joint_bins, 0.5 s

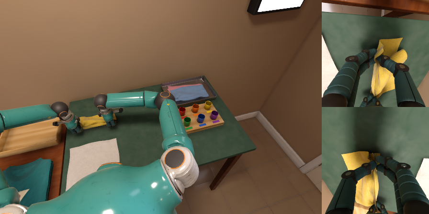R joints 93 37 -70 91 71 -86 -103, 537 -38 880, 22 -1 -98, -97 7 -22, 0, tips 0 -6 143, 12 9 145, -12 8 146. L joints 117 54 -111 97 -86 53 61, 554 145 881, 22 -2 -98, 97 -9 22, 0, tips 0 9 146, 12 -4 148, -12 -4 147. Torso joints 449. Base. Camera -124 -114 1685, 62 -22 -75, -35 -94 -1

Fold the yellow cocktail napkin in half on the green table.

127 128 127 130 129 127 130 0 128 128 128 128 128 128 128 128 128 127 128 127 131 126 127 131 0 128 128 128 128 128 128 128 128 128 128 128 128 128
